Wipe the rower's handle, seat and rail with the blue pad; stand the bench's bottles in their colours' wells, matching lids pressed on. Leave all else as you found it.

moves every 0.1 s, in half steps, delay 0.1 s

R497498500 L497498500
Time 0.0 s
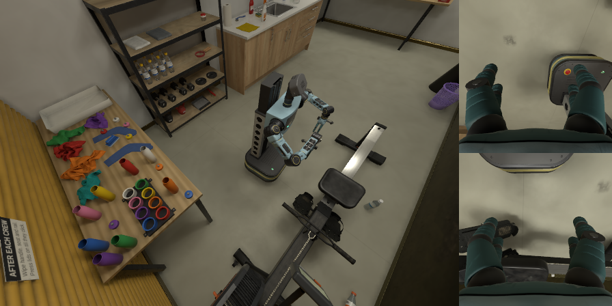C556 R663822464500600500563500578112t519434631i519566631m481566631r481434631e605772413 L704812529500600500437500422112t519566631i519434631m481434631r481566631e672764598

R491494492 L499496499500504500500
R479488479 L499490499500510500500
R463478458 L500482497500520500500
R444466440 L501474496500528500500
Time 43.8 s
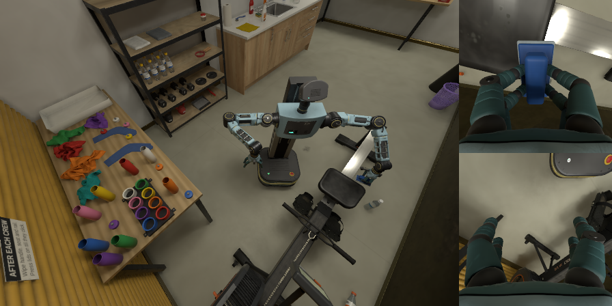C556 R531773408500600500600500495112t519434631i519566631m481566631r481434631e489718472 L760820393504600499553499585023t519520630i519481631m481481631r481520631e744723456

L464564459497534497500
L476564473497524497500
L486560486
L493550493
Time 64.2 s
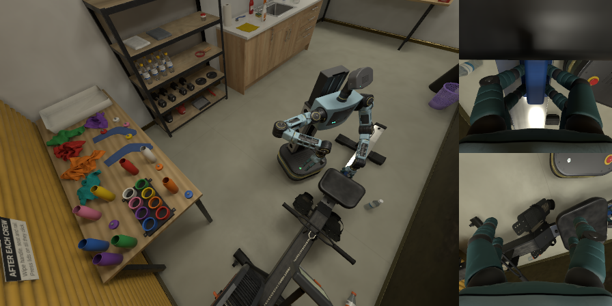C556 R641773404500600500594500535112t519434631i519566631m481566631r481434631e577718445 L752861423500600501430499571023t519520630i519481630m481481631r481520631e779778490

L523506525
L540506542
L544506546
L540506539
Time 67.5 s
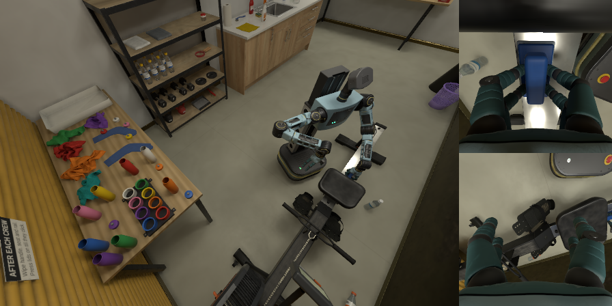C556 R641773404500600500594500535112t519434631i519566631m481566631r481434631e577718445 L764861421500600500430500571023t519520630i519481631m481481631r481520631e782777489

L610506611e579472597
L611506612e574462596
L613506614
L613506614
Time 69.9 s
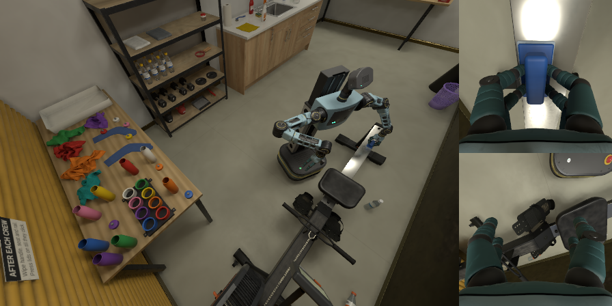C556 R641773404500600500594500535112t519434631i519566631m481566631r481434631e577718445 L855862512500600500430500571023t519520630i519481631m481481631r481520631e810749534

hold
hold
L499486499
L494466494
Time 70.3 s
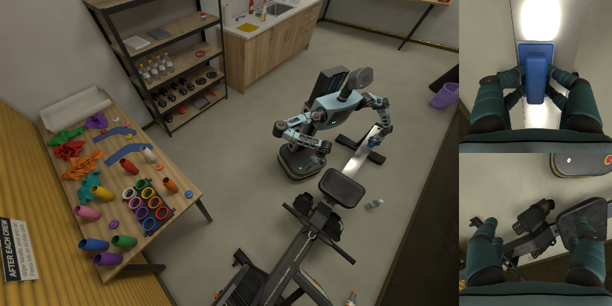C556 R641773404500600500594500535112t519434631i519566631m481566631r481434631e577718445 L855862512500600500430500571023t519520630i519481631m481481631r481520631e810750534

L486434486
L473408476
L456394462
L437388450
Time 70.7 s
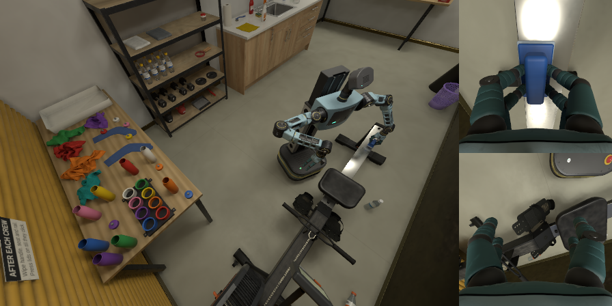C556 R642773404500600500594500535112t519434631i519566631m481566631r481434631e577718445 L854854510500600501430500571023t519520630i519481631m481481631r481520631e813739536

L426390441
L418390438e507370470
L415392438e497380469
L416392437
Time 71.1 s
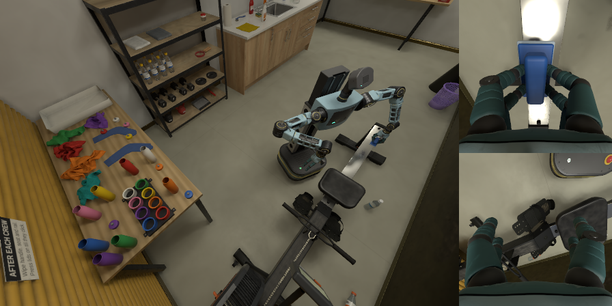C556 R642773404500600500594500535112t519434631i519566631m481566631r481434631e577718445 L846839503501600501430500571023t519520630i519481631m481481631r481519631e817717532

L416394437
L416394434
L416394434
L417392433
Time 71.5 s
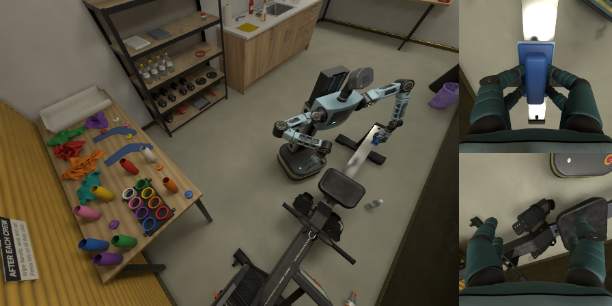C556 R642773404500600500594500535112t519434631i519566631m481566631r481434631e577718445 L832820491500600501430500571023t519520630i519481631m481481631r481519631e815700527

L417394436e465420485
L417394436
L417394436
L419394434
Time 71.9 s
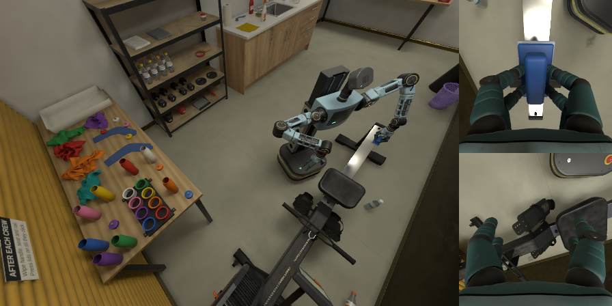C556 R642773404500600500594500535112t519434631i519566631m481566631r481434631e577718445 L819804481500600501430500571023t519520630i519481631m481481631r481519631e809687525

L419394434
L420394436e469458500
L425402440e477472503
L432410447e492490509
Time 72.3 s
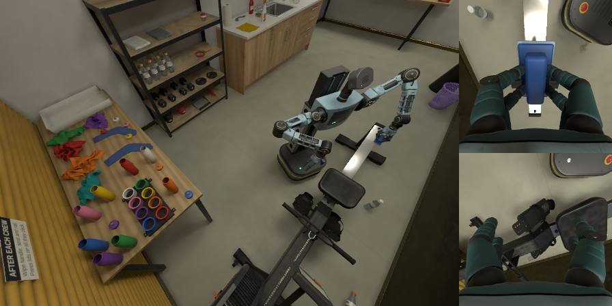C556 R641773404500600500594500535112t519434631i519566631m481566631r481434631e577718445 L807787470500600501430500571023t519520630i519481631m481481631r481519631e804679525

L445428457e500502508
L459444468
L474466480
hold
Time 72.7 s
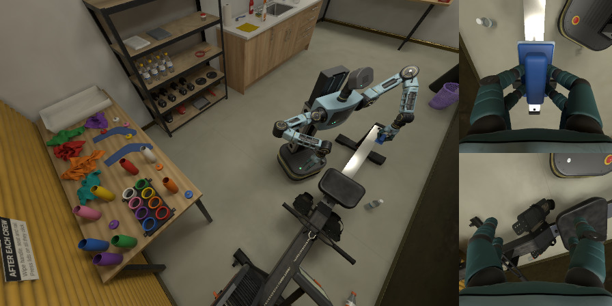C556 R641773404500600500594500535112t519434631i519566631m481566631r481434631e577718445 L798776463500600501430499571023t519520630i519481631m481481631r481519631e803677525

hold
hold
hold
hold
B500507505
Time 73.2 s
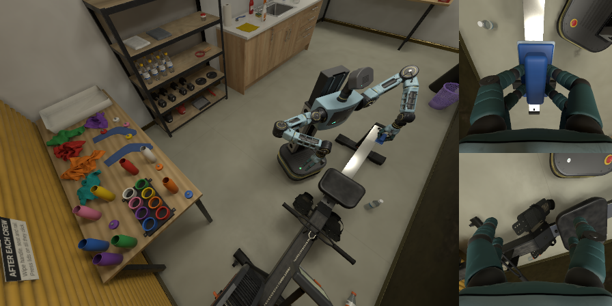C556 R641773404500600500594500535112t519434631i519566631m481566631r481434631e577718445 L795773461500600501430499571023t519520630i519481631m481481631r481519631e803677525

B500519514
B499532525
B498544534
B498553540
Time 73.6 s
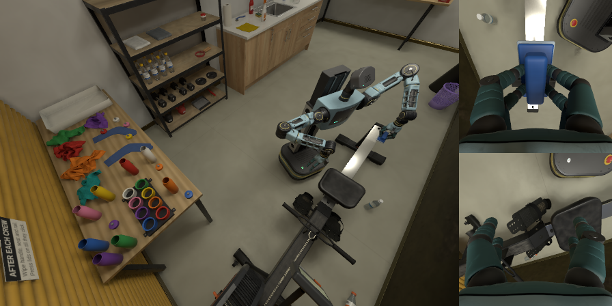C556 R652773404500600500592500539112t519434631i519566631m481566631r481434631e587718443 L803772468500600501427499568023t519520630i519481631m481481631r481519631e809677533

B498559544
B497562547
B497562547
B497558545
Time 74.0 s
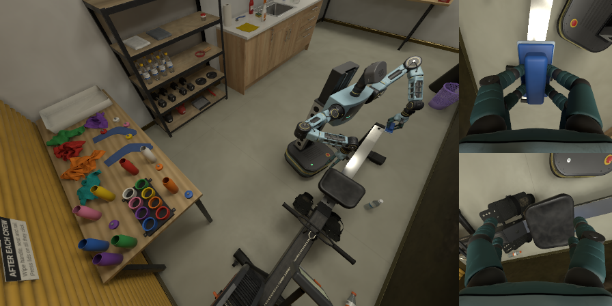C556 R689773411500600500586500551112t519434631i519566631m481566631r481434631e619718441 L831773494500600501419499558023t519520630i519481631m481481631r481519631e827677558

B497552540
B498543533
B499532524
B500519515
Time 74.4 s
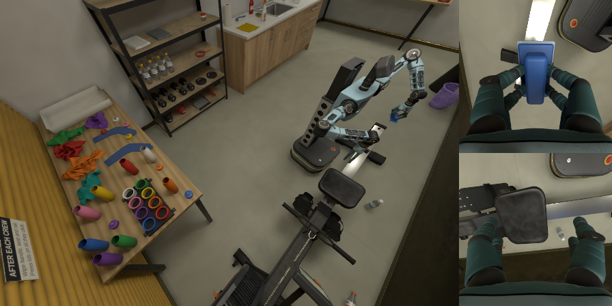C556 R723773422499600500579501561112t519434631i519566631m481566631r481434631e649718443 L853773522499600500412499548023t519520630i519481631m481481631r481519631e841677585

hold
hold
hold
hold
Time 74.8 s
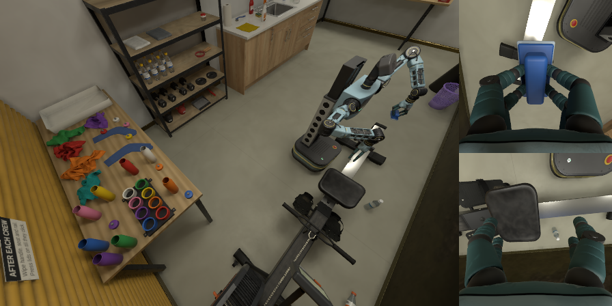C556 R729773424500600500578500563112t519434631i519566631m481566631r481434631e655718443 L857773527499600501411499545023t519520630i519481631m481481631r481519631e844677590

hold
hold
hold
hold
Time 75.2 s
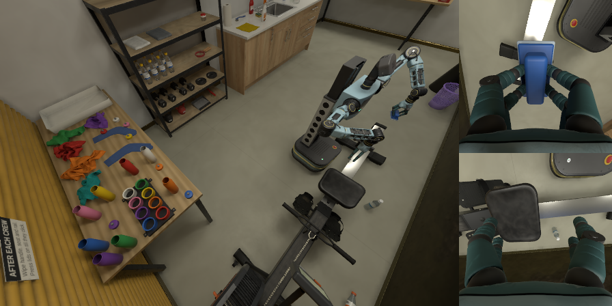C556 R729773424500600500578500563112t519434631i519566631m481566631r481434631e655718443 L857773527499600501411499545023t519520630i519481631m481481631r481519631e844677590

Le506508506
Le517536523
Le530566541
Le536592549
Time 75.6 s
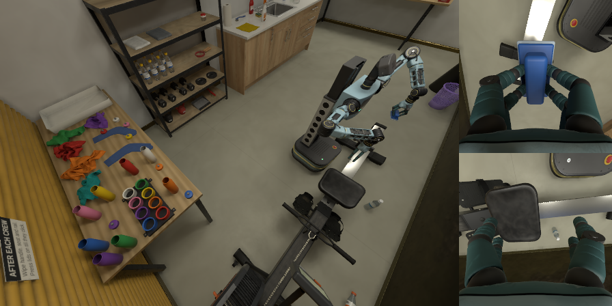C556 R729773424500600500578500563112t519434631i519566631m481566631r481434631e655718443 L857773527500600501411499546023t519520630i519481631m481481631r481519631e845679591

Le536606549
Le533614544
L499504501e529610534
L497522500500502500500e524588518
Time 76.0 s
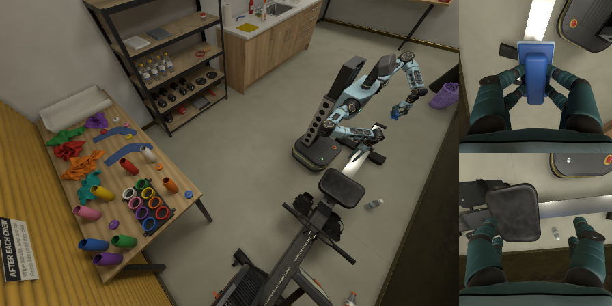C556 R729773424500600500578500563112t519434631i519566631m481566631r481434631e655718443 L857773527499600501411499546023t519520630i519481631m481481631r481519631e850694599

L496544499500506500500
L494576497501510499500
L494604497501512499500
L493626496500514500500e511654500
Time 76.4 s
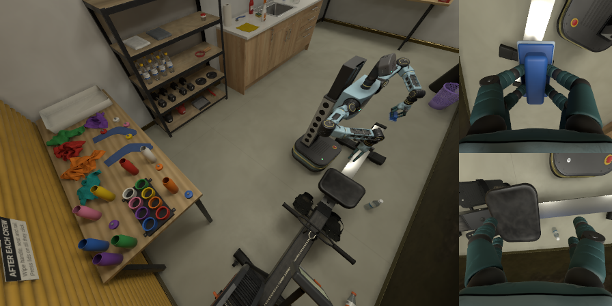C556 R729773424500600500578500563112t519434631i519566631m481566631r481434631e655718443 L857779527499600501412499548023t519520630i519481631m481481631r481519631e854707601

L493640496500514500500e494680503
L490648496499516499500e479672499
L489652494499518499500
L487652493499518499500
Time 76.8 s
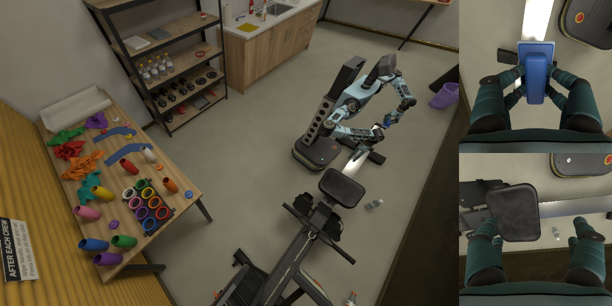C556 R729773424500600500578500563112t519434631i519566631m481566631r481434631e655718443 L856800526499600501416499554023t519520630i519481631m481481631r481519631e854732601

L487652493499518499500
L489652494499518499500
L489652494499518499500
L490652496500518497500
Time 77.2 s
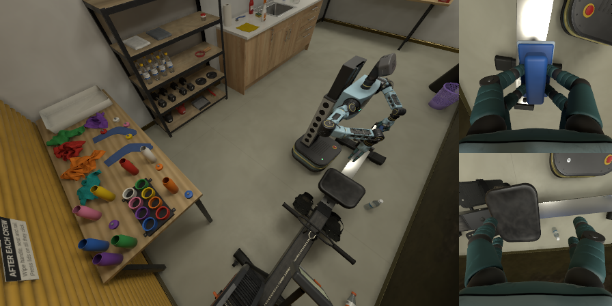C556 R729773424500600500578500563112t519434631i519566631m481566631r481434631e655718443 L855824525499600501421499562023t519520630i519481631m481481631r481519631e849750598

L490650496500518497500
L493640496499516499500
L493624499500512500500
L496598499
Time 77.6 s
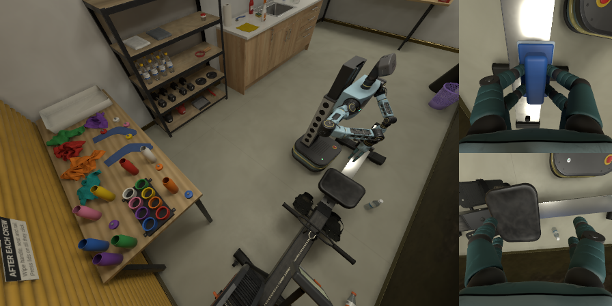C556 R729773424500600500578500563112t519434631i519566631m481566631r481434631e655718443 L854848524499600501427499569023t519520630i519481631m481481631r481519631e843763593

L497572500499504499500
L500544500
hold
hold
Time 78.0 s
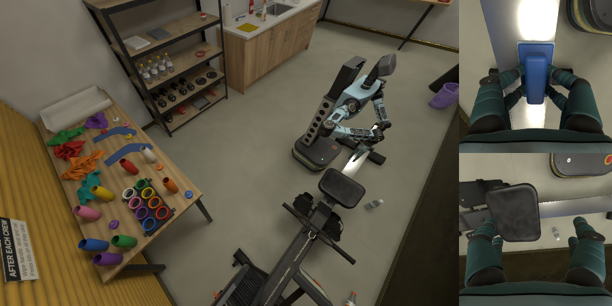C556 R729773424500600500578500563112t519434631i519566631m481566631r481434631e655718443 L853860524499600501429498571023t519520630i519481631m481481631r481519631e839769589

hold
hold
L513504515
L527504529
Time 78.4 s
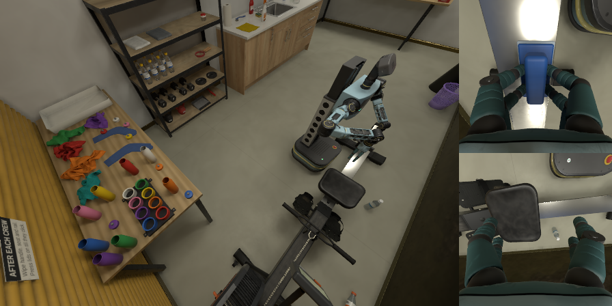C556 R729773424500600500578500563112t519434631i519566631m481566631r481434631e655718443 L853861523500600500430500571023t519520630i519481631m481481631r481520631e839770589

L550504552
L568504570
L586504587
L595504597
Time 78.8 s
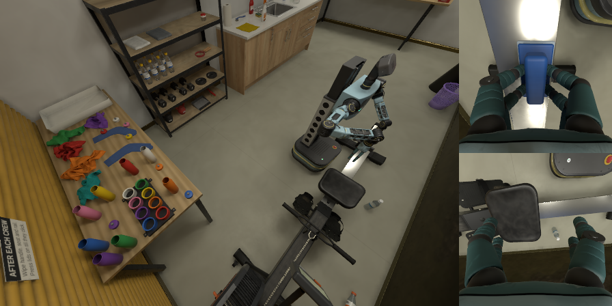C556 R729773424500600500578500563112t519434631i519566631m481566631r481434631e655718443 L859861529500600500430500571023t519520630i519481631m481481631r481519631e841766591

L598506605
L597506610
L587504608
L576504603
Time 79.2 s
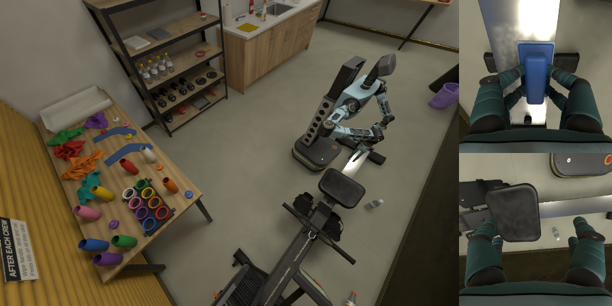C556 R729773424500600500578500563112t519434631i519566631m481566631r481434631e655718443 L875862546500600500430500571023t519520630i519481631m481480631r481519631e844760596

L556504586
L543504565
L536504532
L538506498
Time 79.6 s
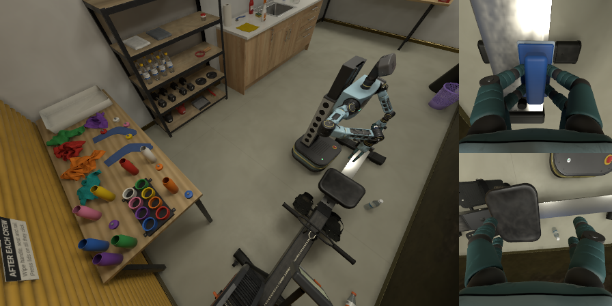C556 R729773424500600500578500563112t519434631i519566631m481566631r481434631e655718443 L884862558500600500430500571023t519520630i519481631m481480631r481519631e845756599

L551506469
L560506447
L558504442
L546504450
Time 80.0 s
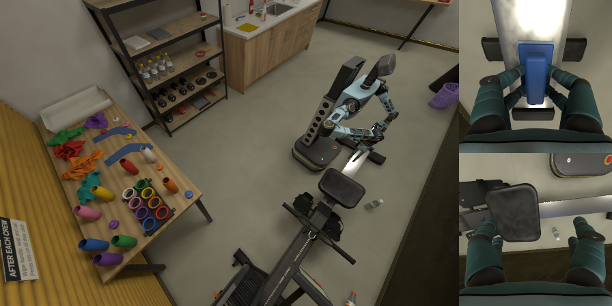C556 R729773424500600500578500563112t519434631i519566631m481566631r481434631e655718443 L892862554500600500430500571023t519520630i519481631m481481631r481520631e846759594

L521504476
L494506506
L465506536
L444506557
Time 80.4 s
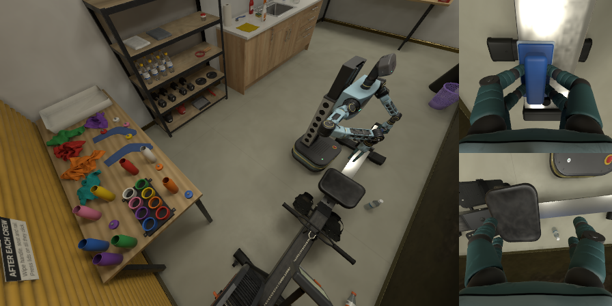C556 R729773424500600500578500563112t519434631i519566631m481566631r481434631e655718443 L895862550500600500430500571023t519520630i519480631m481480631r481519631e847762588

L440504561
L449504551
L476504524
L504504496
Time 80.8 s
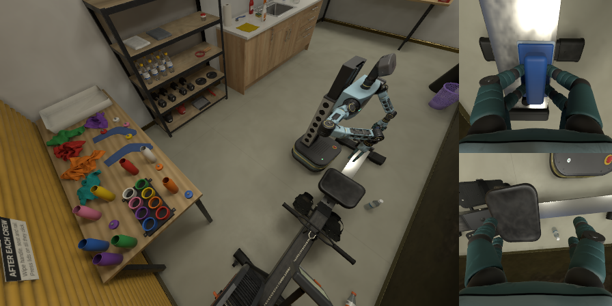C556 R729773424500600500578500563112t519434631i519566631m481566631r481434631e655718443 L888862558500600500430500571023t519519630i519480631m481480631r481519631e845757598

L534506466
L553506446
L558504442
L546504447
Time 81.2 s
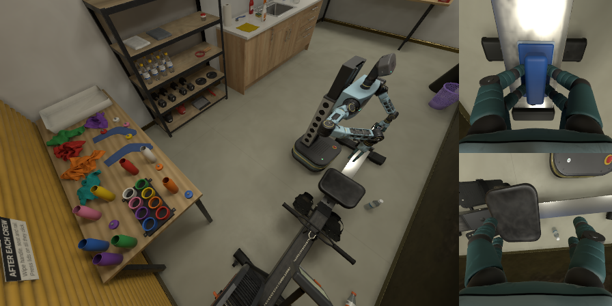C556 R729773424500600500578500563112t519434631i519566631m481566631r481434631e655718443 L892862554500600500430500571023t519520630i519481631m481480631r481519631e845759594

L515506456
L484506462
L449506455
L423506447e494502511
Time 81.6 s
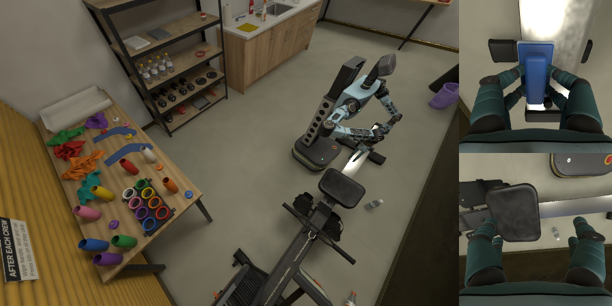C556 R729773424500600500578500563112t519434631i519566631m481566631r481434631e655718443 L894862547500600500429500571023t519520630i519481631m481480631r481519631e846763587

L405506431
L395506419
L390506409
L392506405
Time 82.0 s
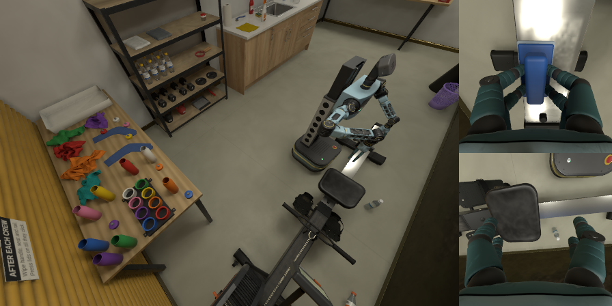C556 R729773424500600500578500563112t519434631i519566631m481566631r481434631e655718443 L881862536500600500430500571023t519520630i519481631m481480631r481519631e845764589

L400506407
L410506414
L427506431
L444506448
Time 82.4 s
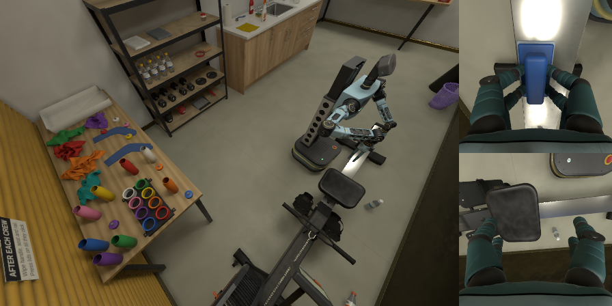C556 R729773424500600500578500563112t519434631i519566631m481566631r481434631e655718443 L866862522500600500429500571023t519520630i519481631m481480631r481519631e842768585

L464504468
hold
hold
hold
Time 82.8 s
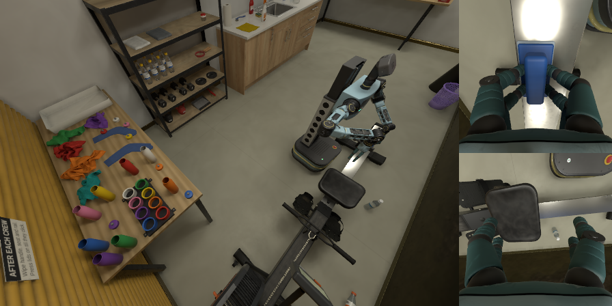C556 R729773424500600500578500563112t519434631i519566631m481566631r481434631e655718443 L861861517500600500429500571023t519520630i519481631m481480631r481519631e841771582

hold
hold
L496486499
L493462496
L491426494
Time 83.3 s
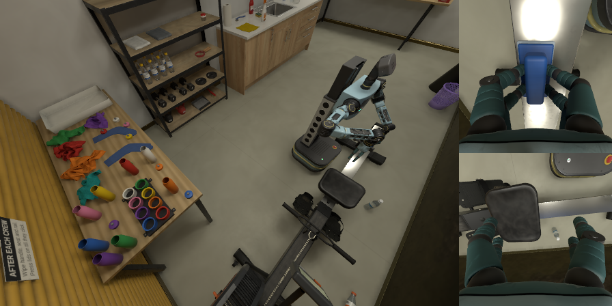C556 R729773424500600500578500563112t519434631i519566631m481566631r481434631e655718443 L860861517500600500430500571023t519520630i519480631m481480631r481519631e841771582

L490394499
L492372506
L494356514
L497350520
